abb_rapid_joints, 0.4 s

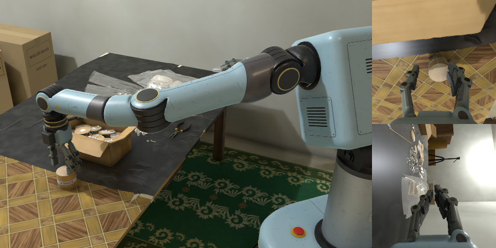R joints 72 -10 44 80 -69 1, 759 87 547, 23 97 -5, 3 4 100, 3. L joints 31 77 50 77 -87 87, 388 792 477, -3 -2 -100, -81 -59 4, 67. Torso joints 16. Camera -775 849 1269, 81 -31 -50, -36 -93 1
T_ROB_R: MoveAbsJ [71.6,-10.4,43.8,79.8,-69.0,1.0], vmax, fine, tool0;
T_ROB_R: g_MoveTo 3.1;
T_ROB_L: MoveAbsJ [31.0,77.0,49.6,77.3,-86.9,86.8], vmax, fine, tool0;
T_ROB_L: g_MoveTo 67.2;
Set_torso [15.9];

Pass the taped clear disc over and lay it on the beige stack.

T_ROB_R: MoveAbsJ [71.8,-10.5,44.1,79.5,-69.0,1.4], vmax, fine, tool0;
T_ROB_R: g_MoveTo 0.0;
T_ROB_L: MoveAbsJ [30.7,75.4,48.7,76.8,-83.7,85.9], vmax, fine, tool0;
T_ROB_L: g_MoveTo 43.0;
Set_torso [14.5];
